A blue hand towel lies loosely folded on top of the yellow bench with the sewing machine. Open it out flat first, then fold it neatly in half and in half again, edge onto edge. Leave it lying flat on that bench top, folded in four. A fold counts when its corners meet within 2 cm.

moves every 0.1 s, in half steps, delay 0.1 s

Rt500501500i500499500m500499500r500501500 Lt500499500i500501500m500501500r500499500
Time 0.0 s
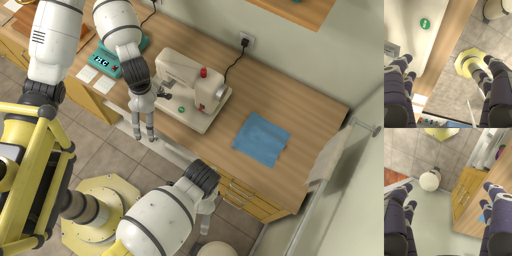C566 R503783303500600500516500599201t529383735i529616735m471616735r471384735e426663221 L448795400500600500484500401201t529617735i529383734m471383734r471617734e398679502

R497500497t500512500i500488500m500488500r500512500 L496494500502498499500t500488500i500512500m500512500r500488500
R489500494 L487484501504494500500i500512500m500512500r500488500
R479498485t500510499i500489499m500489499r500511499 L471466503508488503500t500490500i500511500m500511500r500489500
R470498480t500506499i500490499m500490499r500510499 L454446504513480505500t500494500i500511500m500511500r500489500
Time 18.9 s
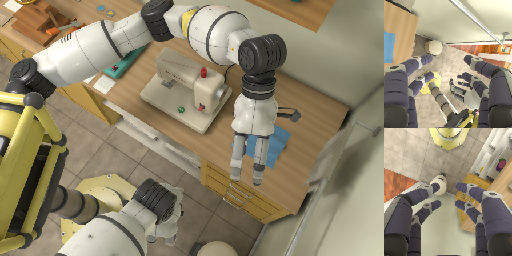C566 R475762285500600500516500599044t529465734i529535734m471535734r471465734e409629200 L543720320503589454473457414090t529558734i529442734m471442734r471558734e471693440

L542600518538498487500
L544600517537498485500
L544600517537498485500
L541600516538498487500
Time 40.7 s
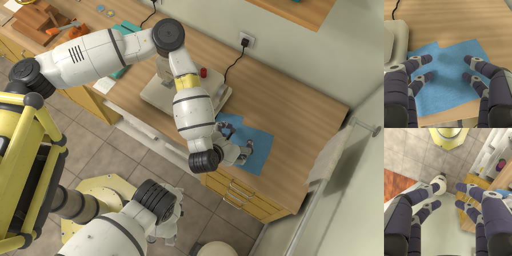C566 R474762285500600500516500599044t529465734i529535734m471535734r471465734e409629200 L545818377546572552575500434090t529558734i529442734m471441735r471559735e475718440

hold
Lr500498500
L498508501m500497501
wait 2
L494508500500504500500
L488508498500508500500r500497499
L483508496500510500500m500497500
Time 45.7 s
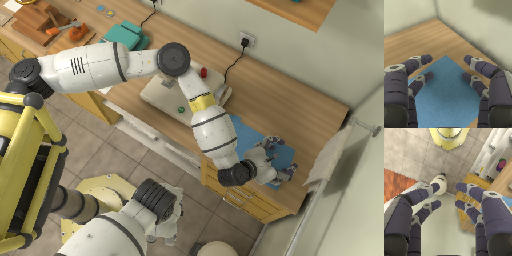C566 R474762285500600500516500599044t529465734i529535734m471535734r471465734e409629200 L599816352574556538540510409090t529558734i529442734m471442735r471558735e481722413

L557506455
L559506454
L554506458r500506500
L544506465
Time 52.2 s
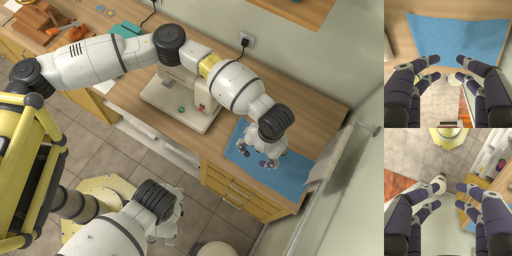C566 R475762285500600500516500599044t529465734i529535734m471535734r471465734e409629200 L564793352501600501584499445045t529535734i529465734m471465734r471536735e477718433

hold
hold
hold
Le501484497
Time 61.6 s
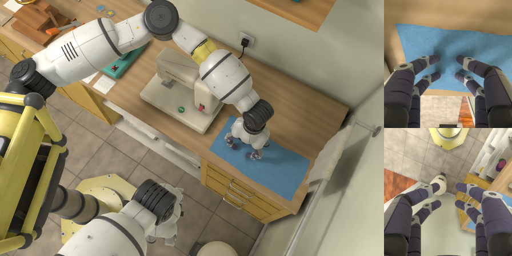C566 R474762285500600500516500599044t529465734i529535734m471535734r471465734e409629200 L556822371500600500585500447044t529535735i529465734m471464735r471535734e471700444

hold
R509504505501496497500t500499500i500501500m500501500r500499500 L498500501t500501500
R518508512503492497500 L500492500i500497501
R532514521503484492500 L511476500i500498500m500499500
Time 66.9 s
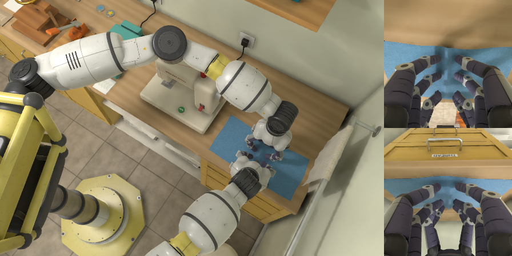C566 R563818345527587542416499554037t529469734i529533735m471531734r471469734e453719235 L578822369501600500585500447036t529530735i529469734m471468734r471531734e478709425

R502508499t500505500m500496500r500504500 Lt500495500
Rt500505500i500495500m500496500r500504500 Lt500495500i500504500m500504500r500496500
Rt500505500i500494500m500496500r500504500 L500510500t500495500i500505500m500504501r500495500
Rt500505500m500496500r500504500 Lt500495500i500505500r500495500
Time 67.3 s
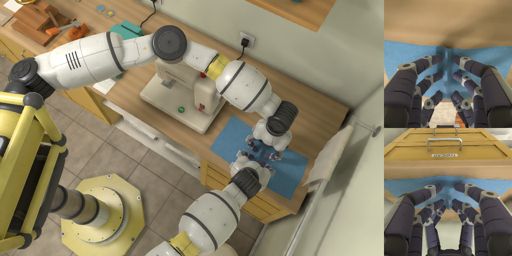C566 R563818345527586543416499554026t529476734i529528735m471525734r471475734e453719235 L578822369501600500585499447022t529523734i529475734m471474734r471526734e478709425

Rt500505500i500494499m500496500r500504500 Lt500495500i500504500m500504500r500495500
Rt500505500i500494499m500496500r500504500 Lt500495500i500504500m500505500r500495500
Rt500505500i500495500m500496500r500504500 Lt500495500i500504500r500495500
Rt500504500i500496500m500496500r500504500 L501508502t500495500i500504500m500504500r500496500
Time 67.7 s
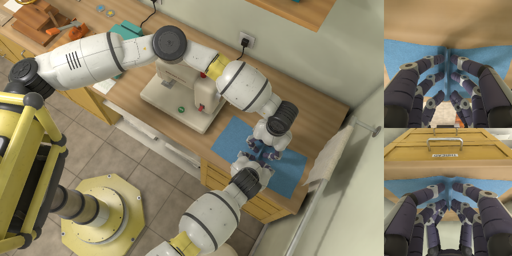C566 R563818345527586542416500554016t529481734i529523734m471521734r471479734e453719235 L578822368501600500585499447012t529517734i529479734m471478734r471520734e478709425

Rt501505500i500496500m500496500r500504500 Lt500496500i500504500m500504500r500496500
Rt501505500i500496500m500496500r500504500 L501510502t500496500i500504500m500504500r500496500
Rt500505500i500496500m500496500r500504500 Lt500496500i500504500m500504500r500496500
Rt500505500i500496500m500496500r500504500 Lt500496501i500504501m500504501r500496501
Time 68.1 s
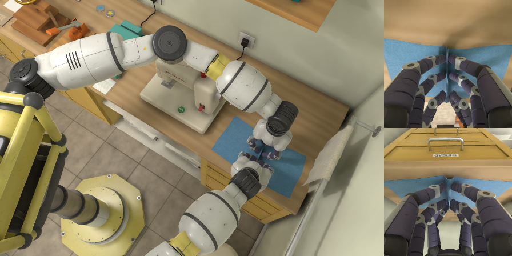C566 R564818345528586542416500554007t529486735i529520734m471517734r471483734e453719235 L578822369501600500585499447001t529511734i529484734m471483734r471516734e478709425

R499510503t500505500i500496500m500496500r500504500 Lt500496501i500503501r500496501
Rt501506499i500495500m500496500r500504500 Lt500495500i500504500m500504500r500496500
R499510503t501507499m500496500r500504500 L499510503t500500499i500506500m500505500r500494500
Rt501502499i500499499m500496500r500504500 Li500502499m500505500r500494500
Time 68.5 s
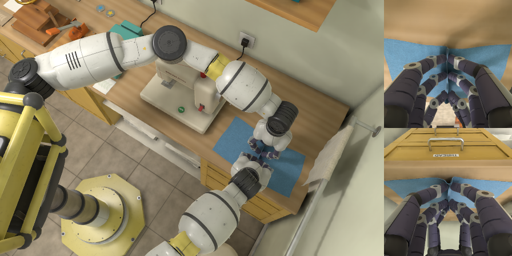C566 R564818345528586542416501554005t529488736i529519735m471512734r471488734e453719235 L578822369501600500585499447000t529511736i529485736m471486735r471512735e478709425

R498510501i500499499m500496500r500505500 Lm500506500
Rm500495500r500505500 Lt500494498i500508497m500507497r500492497
Ri500499500m500494500r500506500 Lt500484493i500522490m500521489r500478489
Rt500506498i500494498m500492497r500508497 L499510503t500476488i500535483m500534482r500465481
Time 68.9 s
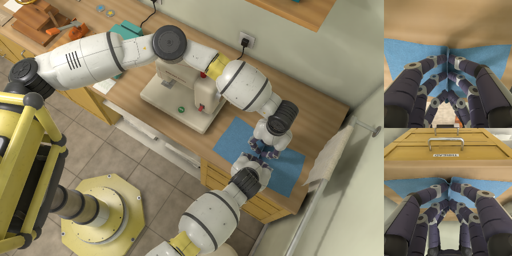C566 R563818345528586542416501554006t529488735i529519735m471511736r471489736e453719235 L578822369500600499585499447000t529511735i529486735m471486735r471511735e478709425

Rt500516493i500479492m500478489r500522489 Lt500473486i500539479m500539479r500461478
Rt500525488i500466484m500466480r500535480
R499508503t501527486i500464482m500462478r500539478
Rr500538478
R499508503
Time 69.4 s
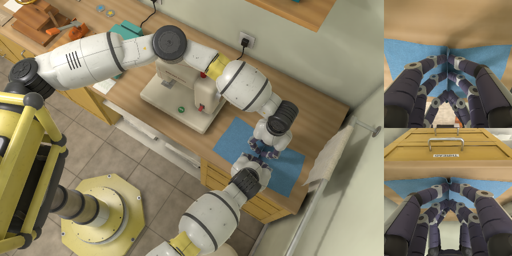C566 R564819345528586542416501554000t529492734i529516733m471509735r471491735e453719235 L578822369500600500585499447000t530510735i529486735m471486735r471511735e478709425

L500508500
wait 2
R495496504 L497496503
R490480508 L492482507
R482450514t500522489i500468485m500465481r500535481 L484452513
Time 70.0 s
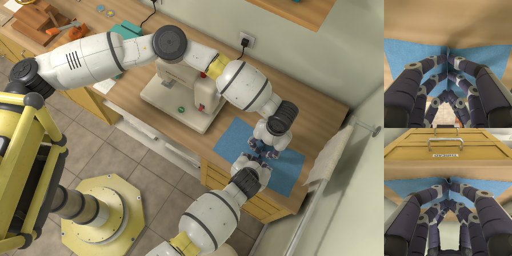C566 R562816346528586542416500554000t529492734i529516733m471509735r471491735e453718234 L577820370500600500585500447000t530510735i529486735m471486735r471511735e478708426

R473424518501502502500t500517492i500476489m500473486r500527486 L473424520501502502500
R462414524t500516492i500477490m500475487r500526487 L461412527
R453414532t500519491i500474488m500471485r500529485 L453412532
R446414537t500521489i500470486m500467482r500533482 L446416537
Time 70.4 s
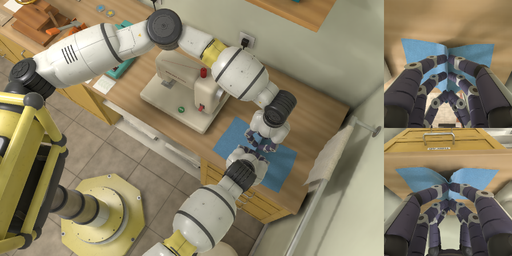C566 R555801350528586542417500556000t529491734i529516733m471510735r471491735e452703231 L570805374501600501584499446000t530510735i529486735m471486735r471511735e473696437

R444414538t500524488i500467484m500464480r500536480 L443416536e464444560
R443416536t500525487i500465482m500462478r500538478 L442416537
R443418536 L442416539
R443416536 L444416538
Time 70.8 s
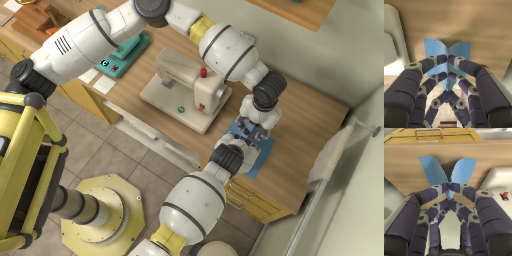C566 R544783358529586542417500556000t529492734i529516733m471510735r471491735e449688231 L558787382502600500584499446000t530510735i529486735m471486735r471511735e464685452

R453416532i500465483 L454416530
R491426506498498501500 L491424506499500503500
R536444477497498499500 L534442477498500501500e513478458
R570482454497498497500 L568482455497500499500
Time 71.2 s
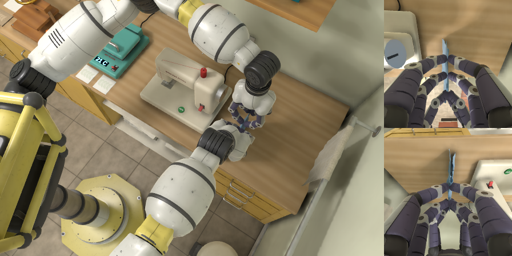C566 R541767360530586541417502555000t529492734i529516733m471510735r471491735e446679232 L556771384503600498584497447000t530510735i529486735m471486735r471511735e460678455

R582520447498498494500 L582518447497500497500
R579546450496500491500 L581546450497500493500
R577558451495502489500 L578558453495500487500
R574562453495502487500 L572562453494500485500
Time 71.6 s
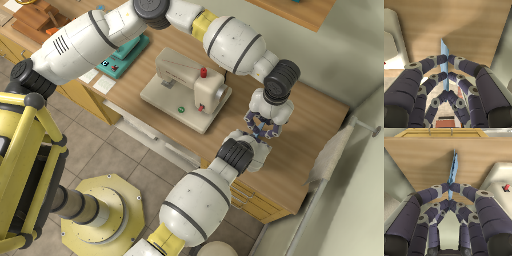C566 R559776348533586538416508554000t529492734i529516733m471510735r471491735e448688232 L574780372506600495584492447000t530510735i529486735m471486735r471511735e469685440

R572568453492502486500 L572564453493498483500
R569574457492500486500 L570572454493498483500
R563578459492500486500 L565576458493500483500e518544471
R560582461494502485500 L562580462491500484500e515546474
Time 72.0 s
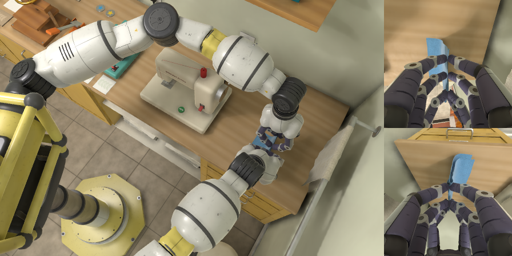C566 R571789340539585534417516553000t529492734i529516733m471510735r471491735e451699234 L586792363513599491584484447000t530510735i529486735m471486735r471511735e474695430

R558582463494502485500 L560582462491500482500
R558584463491502484500 L557584466492500481500
R557582464491502484500 L557580466493500483500
R554576463492502486500 L557572466493500483500
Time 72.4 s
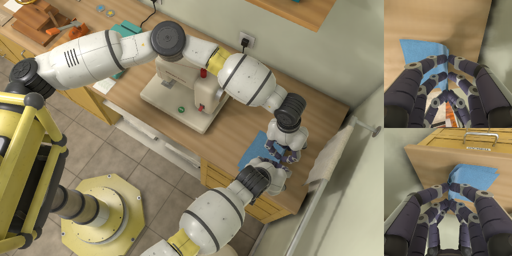C566 R583805332546583530419526552000t529492734i529516733m471510735r471491735e452712237 L599809356521597486582475448000t530510735i529486735m471486735r471511735e478707422

R553566465495502487500 L555566465492498486500
R541548473495502489500 L543548474495498487500
R527530482 L528528484
R513512490496502495500 L514508492
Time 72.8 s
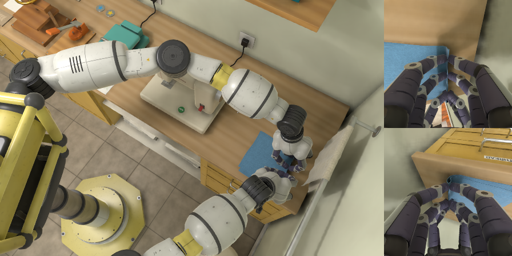C566 R592816327551581528420532551000t529492734i529516733m471510735r471491735e452721240 L608820350527595482580468450000t530510735i529486735m471486735r471511735e480717414

hold
Rt500522489i500468485m500465481r500535481 L503502501498500496500
R500502500499502498500t500517492i500476489m500473486r500527486
R500500500t500512495i500483494m500480491r500520491
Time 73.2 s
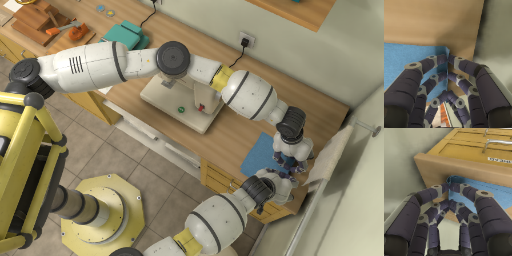C566 R592816326552581527421534552000t529491734i529516733m471510735r471491735e452721241 L608820349529594482580466450000t530510735i529486735m471486735r471511735e480717415

Rt500511495i500485494m500482491r500518491
Li500538480m500538480r500463479
R496498502497498497500t500502497i500493496m500492494r500508494 L501498502499500498500t500486491i500525487m500525487r500476486
R494496502493498494500t500486500i500508500m500511499r500489499 L501496502498500494500t500508498i500499496m500499496r500503496
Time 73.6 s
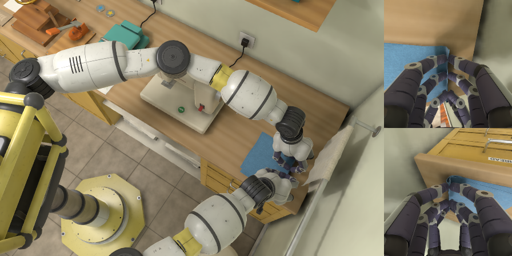C566 R592816326553580526422536551000t529490734i529515733m471511734r471490734e452721241 L609820349530594482579465450000t530511734i529487734m471487734r471512735e480717416

R496494502493500492500t500475500i500519501m500524500r500476500 L503494501495500493500t500523500i500481500m500480500r500522500
R500496500493500492500t500475501i500521502m500524501r500475501 L504496498495500493500t500526501i500475501m500476501r500526501
R505498496493500492500t500486500r500483501 L509498494495500493500m500479502
R509498494494500491500t500496500e500494500 L510498492495500493500t500506501i500492501m500492501r500509501
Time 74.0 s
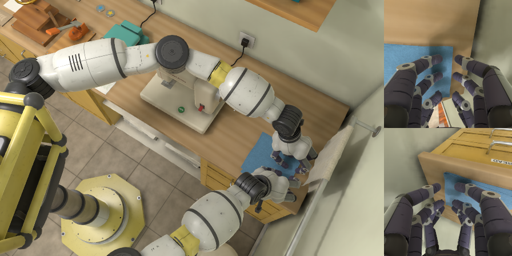C566 R593815326558579522424542549044t529464734i529535734m471534734r471466734e452716241 L610819349534592479578460451045t529536734i529465734m471465734r471535735e479716420

R512496493494500491500i500501500e501506497 L512496493495500493500t500499500m500499500r500501500
R513498490494500490500e501508493 L515496489495500493500
R514498492494500490500e501506497 L517498489495500493500t500499500
R516496491494500490500e499504498 L517496489495500493500
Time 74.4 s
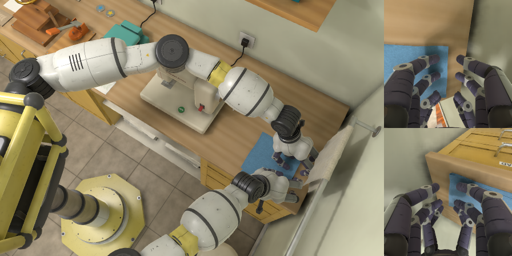C566 R596815324563575519427550547046t529464734i529536734m471536734r471465735e452717240 L613818347538590476576456452046t529536734i529464735m471464735r471536735e479717421

R515496489494500491500e501504502 L517494489495500493500
R513496490494500491500e501502502 L515496489495500493500
R510498494494500491500e500502500 L512500493497500493500
R507496497496500491500e500498496 L509496496497500493500
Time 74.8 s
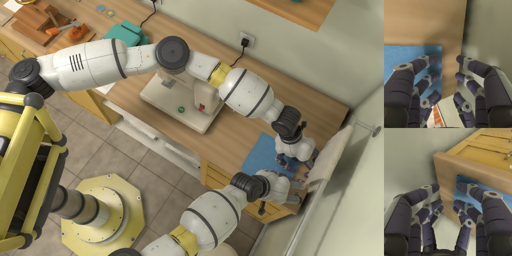C566 R599813322568572516430556544046t529464734i529536734m471536734r471465735e452718240 L616817344542587474574451454046t529536735i529464735m471464734r471536735e480718420

R498488501497500493500e503496490 L498488501
R489478505499500498500e501488482 L490480506
R465470510503500507500e500480463 L471472514502500504500
R444468510509500516500 L452468520504502509500
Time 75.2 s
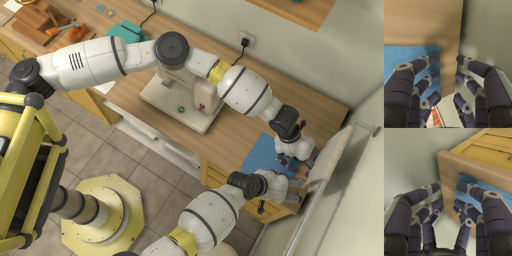C566 R596810323569571515431557544046t529464734i529536734m471536734r471465735e453715236 L614814346543586474573450454046t529536735i529464735m471464734r471536735e478714425

R429474505514500524500 L434474523509502518500
R423484501519500531500 L425484522514502524500
R425494496520498533500 L430498518517502530500e502472478
R427498491521498535500 L437506515520502533500
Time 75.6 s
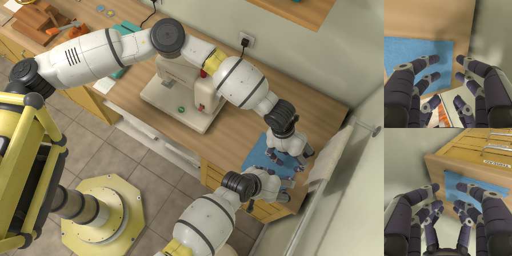C566 R580806324556580524423539551046t529464734i529536734m471536734r471464735e453710222 L599810351531593481579464450046t529536735i529464735m471464734r471536735e477706429

R431498489521498535500 L444510512520502533500
R433498489521498535500 L449512508520500533500
R436498487520498533500 L454514508519500531500
R445498488518498529500 L461512505518500527500
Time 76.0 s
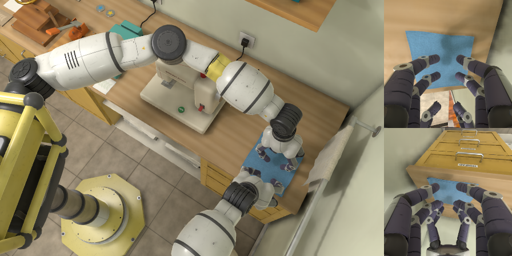C566 R565805322538586535417514554046t529464734i529536734m471536734r471464735e452712209 L587813354511599493583487446046t529536735i529464735m471464734r471536735e479706419

R459500491514498523500 L471508503515500520500
R474502495509498516500 L481504501510500513500
R487500499 L490504502506500509500
hold
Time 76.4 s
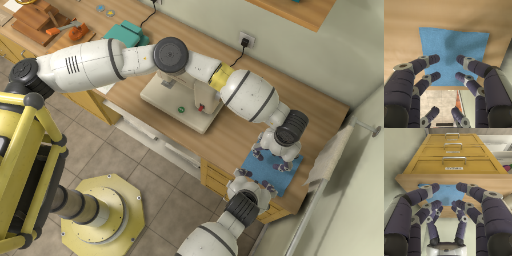C566 R558805321528587542416501554046t529464734i529536734m471536734r471464735e452716204 L582814355500600500584499446046t529536735i529464735m471464734r471536735e480708410

hold
R500502500501500502500
L498502501
L492506501
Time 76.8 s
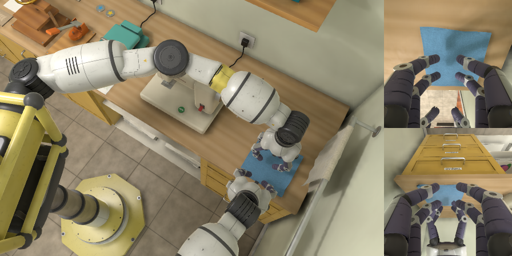C566 R558805321527587542416500554046t529464734i529536734m471536734r471464735e452716204 L582814355500600500584500446046t529536735i529464735m471464734r471536735e480709410

L483512500
L472520501
L466524501
L471524499
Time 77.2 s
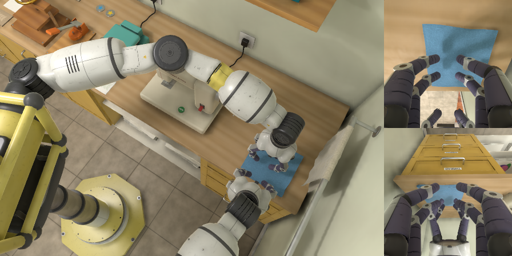C566 R558805321527587542416500554046t529464734i529536734m471536734r471464735e452716204 L577818355500600501584500446046t529536735i529464735m471464734r471536735e479707415

L483518500
L493516499
L496514500
L498510501
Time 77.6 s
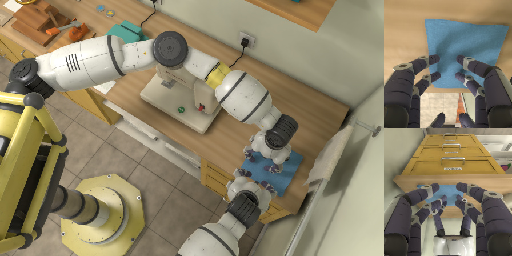C566 R558805321527587542416500554046t529464734i529536734m471536734r471464735e452716204 L575822355500600500584500446046t529536735i529464735m471464734r471536735e479708417

hold
hold
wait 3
L500500496
L502500488500498500500
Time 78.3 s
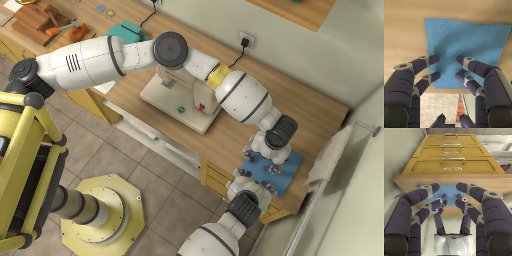C566 R558805321527587542416500554046t529464734i529536734m471536734r471464735e452716204 L575822355500600500584500446046t529536735i529464735m471464734r471536735e479708417

L501500482
L501500480500496500500
L500500483
L502500488502498499500
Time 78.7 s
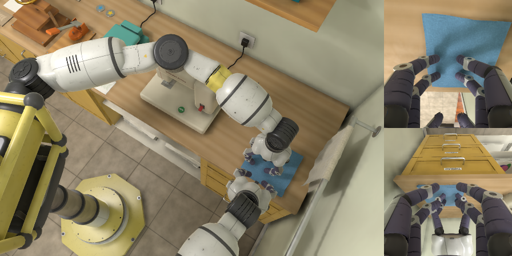C566 R558805321527587542416500554046t529464734i529536734m471536734r471464735e452716204 L575822351499600500585500448046t529536735i529464735m471464734r471536735e480709414

hold
L501500497499498498500
hold
hold
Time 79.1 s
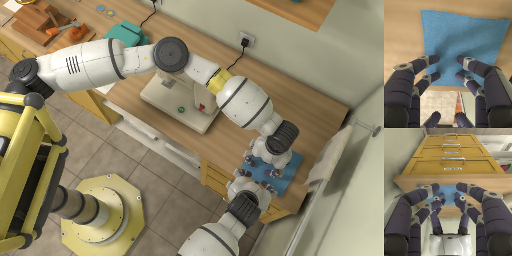C566 R558805321527587542416500554046t529464734i529536734m471536734r471464735e452716204 L575822350500600500586500449046t529536735i529464735m471464734r471536735e480709414

R500500500
L500502500
hold
L500504500
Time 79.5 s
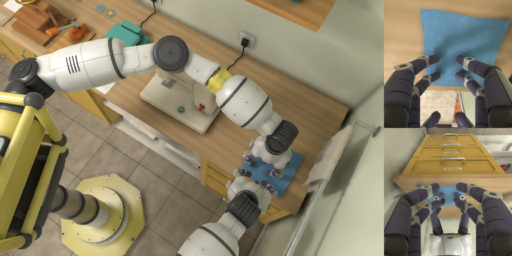C566 R558805321527587542416500554046t529464734i529536734m471536734r471464735e452716204 L575822350500600500586500449046t529536735i529464735m471464734r471536735e480709414

hold
L500502496
L501502491500498500500
L501502487
L500502483500496500500
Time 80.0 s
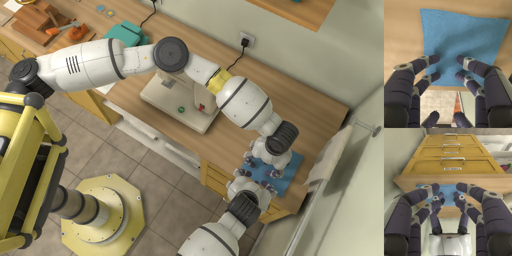C566 R558805321527587542416500554046t529464734i529536734m471536734r471464735e452716204 L575822349500600500586500450046t530536735i529464735m471464734r471536735e480709412

L500502483
L501502487500498500500
L501502493500498500500
hold
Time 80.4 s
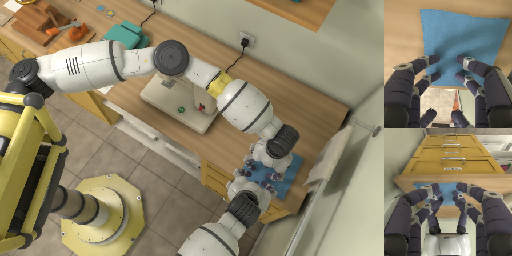C566 R558805321527587542416500554046t529464734i529536734m471536734r471464735e452716204 L575822346500600500588500452046t529536735i529464735m471464734r471535734e480710410

Li500501500
hold
Lm500500501
L495502504
L490502508
L481502516500502500500
